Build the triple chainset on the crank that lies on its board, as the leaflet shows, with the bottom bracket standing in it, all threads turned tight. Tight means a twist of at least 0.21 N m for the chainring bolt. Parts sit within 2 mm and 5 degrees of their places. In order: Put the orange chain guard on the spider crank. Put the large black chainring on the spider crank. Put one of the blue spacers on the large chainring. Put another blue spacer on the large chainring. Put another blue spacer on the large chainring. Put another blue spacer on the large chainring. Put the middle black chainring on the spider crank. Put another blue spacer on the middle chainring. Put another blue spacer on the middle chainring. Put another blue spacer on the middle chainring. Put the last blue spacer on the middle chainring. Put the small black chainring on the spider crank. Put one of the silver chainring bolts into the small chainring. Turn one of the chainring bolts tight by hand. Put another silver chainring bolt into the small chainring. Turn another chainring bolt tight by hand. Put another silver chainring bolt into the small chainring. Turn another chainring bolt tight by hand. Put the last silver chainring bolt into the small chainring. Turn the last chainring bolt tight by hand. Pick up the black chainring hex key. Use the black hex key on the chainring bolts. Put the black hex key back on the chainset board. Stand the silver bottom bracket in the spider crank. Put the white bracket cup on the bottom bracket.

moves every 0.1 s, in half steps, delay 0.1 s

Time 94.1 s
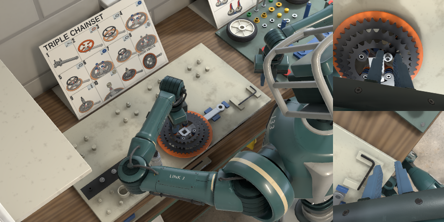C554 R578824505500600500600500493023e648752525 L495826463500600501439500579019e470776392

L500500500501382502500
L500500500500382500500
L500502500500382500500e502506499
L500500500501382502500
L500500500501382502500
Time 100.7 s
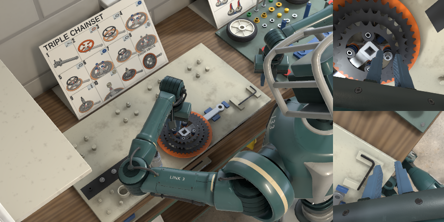C554 R578825505500600500600500493023e648752525 L495826463500600501401500514020e471777392

L500500500501382502500
L500500500500382500500
L502500499500382500500
L500500500500382500500
L501500502501382502500
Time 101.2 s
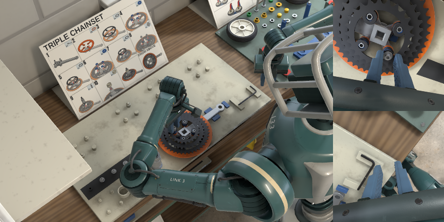C554 R578824505500600500600500493023e648752525 L495826463500600501453501412020e472781392

L502500499501382502500
L502500499500382500500
L500502500502382499500
L500500500500382500500
L500500500500390500500
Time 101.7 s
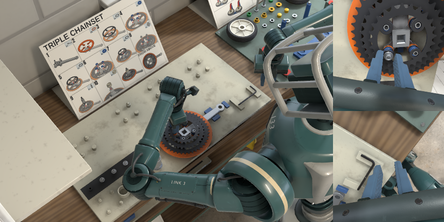C554 R578824505500600500600500493023e648752525 L495826463500600501558501418020e473786392

L500500500500432500500
L501500502500476500500
hold
L500500500
L499500498500508500480
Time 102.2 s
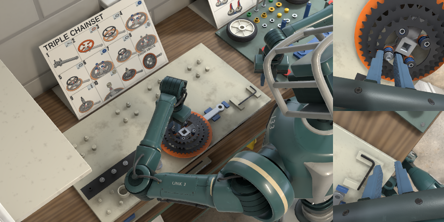C554 R578824505500600500600500493023e648752525 L495826463500600501580500440020e474788392

L499500498500550500500
L500500500500594500500
L500500500500614500500
L500500500500618500500
L500500500500618500500
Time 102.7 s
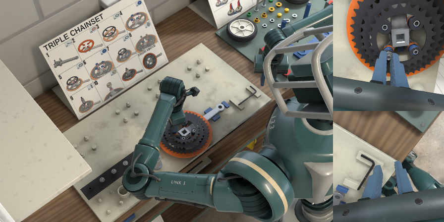C554 R578824505500600500600500493023e648752525 L495826463500600501512501401008e473784392

L500500500500618500500
L499500498498618501500
L499500498498618501500
L499500498498618501500
L499500498497618499500
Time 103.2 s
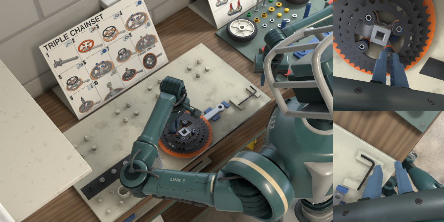C554 R578824505500600500600500493023e648752525 L495826463500600501417501445008e471780391

L499500498497620499500
L498500497500618500500
L498500497500618500500
L498500497498618501500
L496500498498618501500
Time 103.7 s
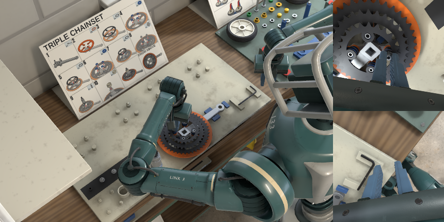C554 R578824505500600500600500493023e648752525 L496826463500600502409500540008e470777391

L496500498498618501500
L496500498498618501500
L496500498498618501500
L494500499498618501500
L494500499498616501500
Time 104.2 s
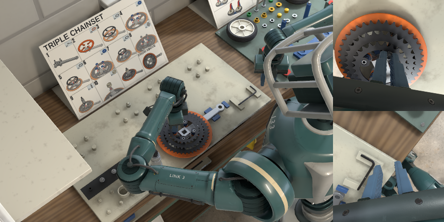C554 R578824505500600500600500493023e648752525 L496826463501600501496499600008e470774391

L496500501498618501500
L496500501498618501500
L496500501501618502500
L496500501501618502500
L496500501500618500500
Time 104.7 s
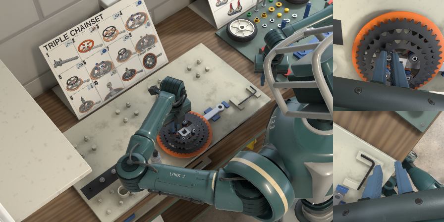C554 R578824505500600500600500493023e648752525 L496826463500600501588499548008e469771392

L497500499498608501500
L498500501501568502500
L498500501501526502500
hold
hold
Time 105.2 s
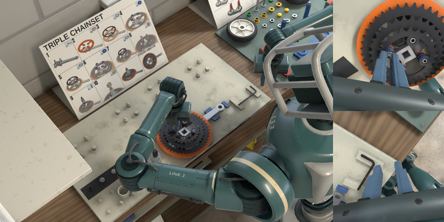C554 R578824505500600500600500493023e648752525 L496826463500600501599500486008e469770391

L498500501500450500511
L498500501500400500500
L500500500500382500500
L500500500500382500500
L500502500500382500500
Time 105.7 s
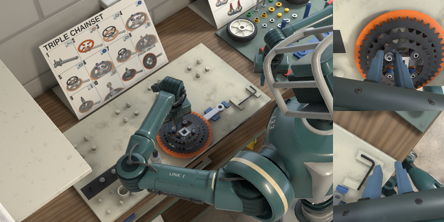C554 R578824505500600500600500493023e648752525 L495826463500600501585499553019e469771391

L501502502500382500500
L500500500501382502500
L500500500501382502500
L500500500500382500500
L500500500500380500500
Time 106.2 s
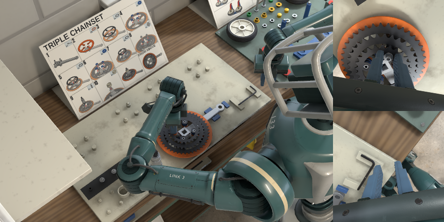C554 R578824505500600500600500493023e648752525 L495826463500600501491499600019e470774392

L500500500500380500500
L500500500502382499500e501506497
L500500500501382502500
L499500498501382502500
L500500500500382500500
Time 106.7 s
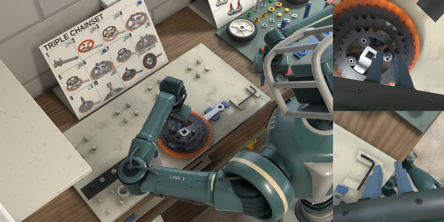C554 R578824505500600500600500493023e648752525 L495826463500600501407499536019e470776392

L500500500500382500500
L500500500500382500500
L500500500501382502500
L502500499501382502500
L502500499500382500500
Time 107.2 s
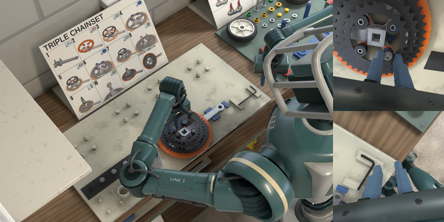C554 R578824505500600500600500493023e648752525 L495826463500600501427500432019e471780391

L500500500500382500500
L500502500500382500500
L500500500501382502500
L502500499501382502500
L501500502500382500500
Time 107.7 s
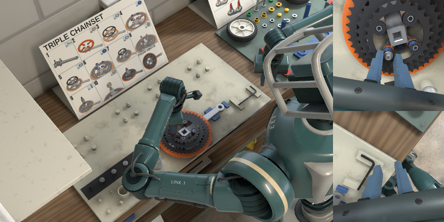C554 R578824505500600500600500493023e648752525 L495826463500600501539501408019e473786392

L501502502500390500500
L500500500500432500500
L500500500500476500500
L500500500500496500500
hold
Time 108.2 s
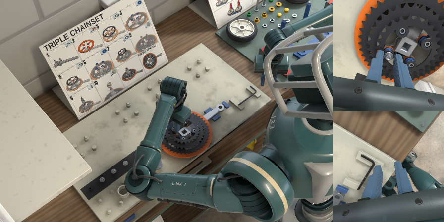C554 R578824505500600500600500493023e648752525 L495826463500600501580500440019e474788392

L500500500500508500481
L499500498500550500500
L499500498500594500500
L500500500500614500500
L500500500500618500500
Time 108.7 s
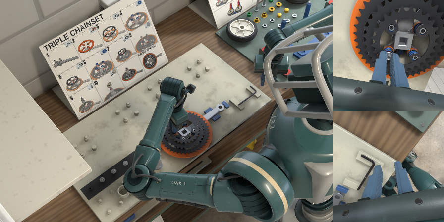C554 R578824505500600500600500493023e648752525 L495826463500600501534501406009e473786392

L499500498500618500500
L499500498498618501500
L499500498498618501500
L499500498497618499500
L499500498497618499500
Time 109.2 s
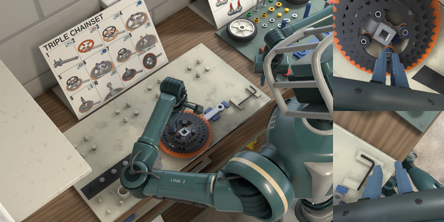C554 R578824505500600500600500493023e648752525 L495827463500600501440501420009e472782391

L499500498500618500500
L498500497500618500500
L498500497498618501500
L498500497498618501500
L496500498498618501500
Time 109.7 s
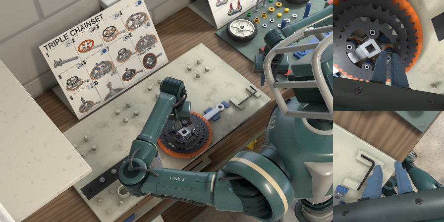C554 R578825505500600500600500493023e648752525 L496827463500600502402500518009e471778391

L496500498498618501500
L496500498498618501500
L496500498498618501500
L496500498498618501500
L496500498498618501500
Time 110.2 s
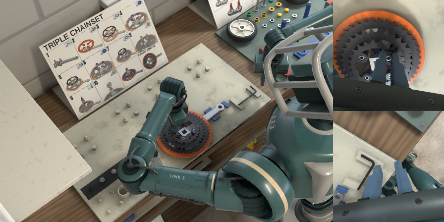C554 R578824505500600500600500493023e648752525 L496827463500600501473499596009e470775391

L494500499498618501500
L494500499498618501500
L494500499498618501500
L496500501500616500500
L497500499500616500500
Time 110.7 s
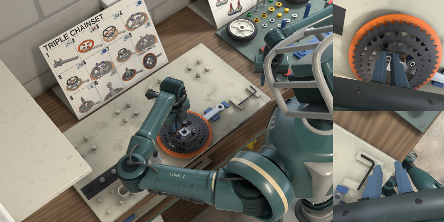C554 R578824505500600500600500493023e648752525 L496827463501600501581499558009e469772391

L497500499501618502500
L497500499501610502500
L497500499498570501500
hold
hold
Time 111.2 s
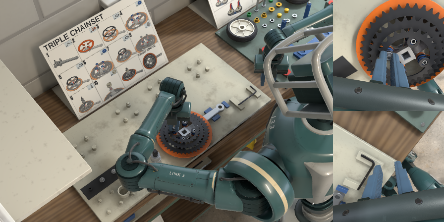C554 R578824505500600500600500493023e648752525 L496827463501600501599500487009e469770391

L497500499501500502500
hold
hold
L497500499500450500510
L497500499500400500500
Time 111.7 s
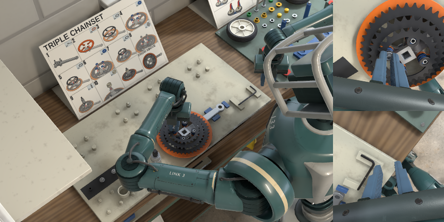C554 R578824505500600500600500493023e648752525 L496827463500600501600500491009e469770391

L498500501500382500500
L501500502500382500500
L501500502500382500500
L500500500500382500500
L500500500501382502500
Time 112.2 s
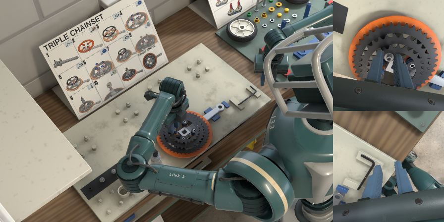C554 R578824505500600500600500493023e648752525 L495827463500600501554499584019e469773391

L500500500501382502500e500502500
L500500500500382500500
L500500500500382500500
L500500500500382500500
L500500500502384499500
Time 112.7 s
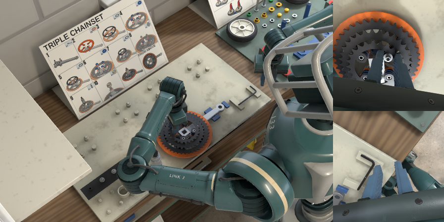C554 R578824505500600500600500493023e648752525 L495827463500600500439500580019e470775392

L500500500503384501500
L499500498501382502500
L500500500500382500500
L500500500500382500500
L500502500500382500500
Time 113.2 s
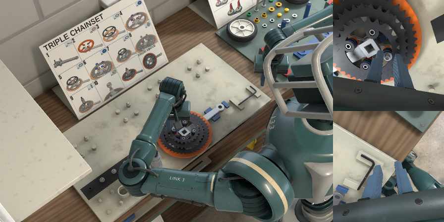C554 R578824505500600500600500493023e648752525 L495827463500600501400500493019e470778391

L500500500500382500500
L502500499500382500500
L502500499501390502500
L500500500501432502500
L500500500500476500500
